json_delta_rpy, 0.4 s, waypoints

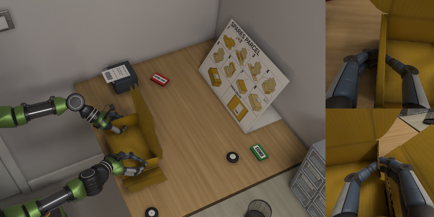R 604 -115 810, 90 -11 -42, -12 -99 -1, 0, tips 0 -9 145, 12 6 146, -12 6 146. L 609 109 786, 74 -1 -68, -3 -100 -2, 5, tips 0 12 142, 12 -10 145, -12 -9 145. Base. Camera 354 -854 2121, 26 57 -78, 91 -42 0

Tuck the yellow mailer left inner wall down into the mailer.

{"right": {"position": {"x": 0.6, "y": 2.5, "z": -3.5}, "rotation": {"roll": -0.3, "pitch": -1.3, "yaw": 0.2}, "thumb": {"thumb_x": 0.0, "thumb_y": 15.8, "thumb_z": -7.9}, "index": {"index_x": 0.0, "index_y": -12.4, "index_z": -6.1}, "middle": {"middle_x": 0.0, "middle_y": -13.8, "middle_z": -6.5}}, "left": {"position": {"x": -0.9, "y": -5.6, "z": -8.6}, "rotation": {"roll": -0.9, "pitch": 1.2, "yaw": 0.4}, "grip": 0.10, "thumb": {"thumb_x": 0.0, "thumb_y": 4.7, "thumb_z": 0.3}, "index": {"index_x": 0.0, "index_y": -3.4, "index_z": 0.3}, "middle": {"middle_x": 0.0, "middle_y": -4.6, "middle_z": 0.6}}, "base": {"forward": 0.1, "left": 0.0, "turn_left": 0.0}}
